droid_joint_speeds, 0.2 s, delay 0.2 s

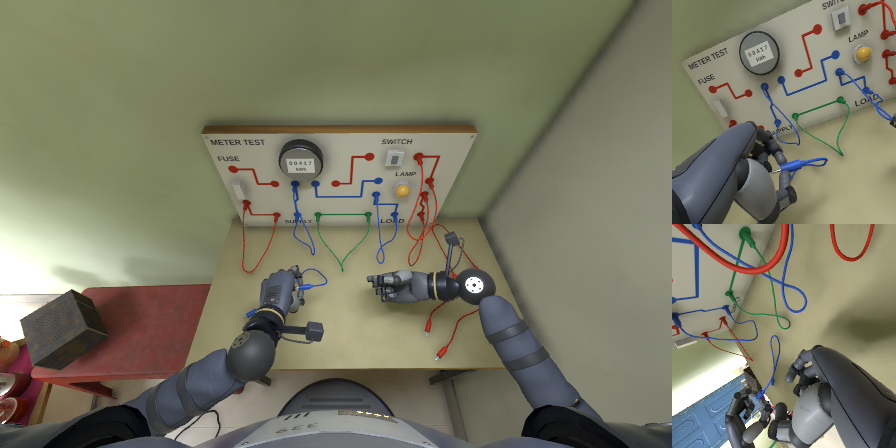R joints -8 30 -12 113 84 -62 84, 387 -75 155, -6 99 12, 43 14 -89, 17, tips 17 25 106, 17 69 108, 6 43 74, -10 40 66, -21 39 59. L joints -5 36 -52 134 -34 -66 81, 382 85 122, 39 -27 -88, -92 -16 -36, 2, tips 18 -34 106, 19 -57 108, 7 -45 65, -10 -42 58, -21 -41 52. Torso joints 749. Base. Head 0 52. Camera 126 0 694, 62 0 -78, 0 -100 0

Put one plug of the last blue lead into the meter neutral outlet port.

[0.00, 0.00, 0.00, 0.00, 0.00, 0.00, 0.00, 0.82, 0.000, 0.000, 0.000, 0.000, 0.000, 0.000, 0.000, 0.000, 0.000, 0.000, 0.000, 0.000, 0.000, 0.000, 0.000, 0.42, 0.18, -0.16, -0.01, 0.60, 0.32, -0.53, 1.00, 0.000, 0.000, 0.000, 0.000, 0.000, 0.000, 0.000, 0.000, 0.000, 0.000, 0.000, 0.000, 0.000, 0.000, 0.000, 0.000, 0.000, 0.000, 0.00, 0.00, 0.00]
